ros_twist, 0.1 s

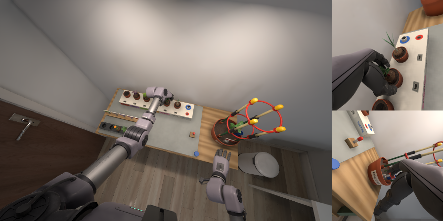R 281 -314 171, 24 -51 -83, 97 11 21, 96, tips 15 -12 123, 26 105 124, 5 106 125, -16 106 122, -40 102 103. L 637 106 118, -1 2 -100, -70 71 2, 57, tips 15 -10 124, 24 -82 125, 5 -83 125, -14 -83 122, -36 -83 109. Base. Camera 217 14 924, 39 9 -92, 23 -97 0

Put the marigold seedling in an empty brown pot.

right_twist: {linear: {x: 0.000, y: 0.000, z: 0.000}, angular: {x: 0.00, y: 0.00, z: 0.00}}
right_gripper: {position: 0.096}
right_thumb: {thumb_x: 0.000, thumb_y: 0.000, thumb_z: 0.000}
right_index: {index_x: 0.000, index_y: 0.000, index_z: 0.000}
right_middle: {middle_x: 0.000, middle_y: 0.000, middle_z: 0.000}
right_ring: {ring_x: 0.000, ring_y: 0.000, ring_z: 0.000}
right_little: {little_x: 0.000, little_y: 0.000, little_z: 0.000}
left_twist: {linear: {x: 0.000, y: 0.000, z: 0.058}, angular: {x: 0.00, y: 0.00, z: 0.00}}
left_gripper: {position: 0.057}
left_thumb: {thumb_x: 0.000, thumb_y: 0.000, thumb_z: 0.000}
left_index: {index_x: 0.000, index_y: 0.000, index_z: 0.000}
left_middle: {middle_x: 0.000, middle_y: 0.000, middle_z: 0.000}
left_ring: {ring_x: 0.000, ring_y: 0.000, ring_z: 0.000}
left_little: {little_x: 0.000, little_y: 0.000, little_z: 0.000}
cmd_vel: {linear: {x: 0.000, y: 0.000}, angular: {z: 0.00}}
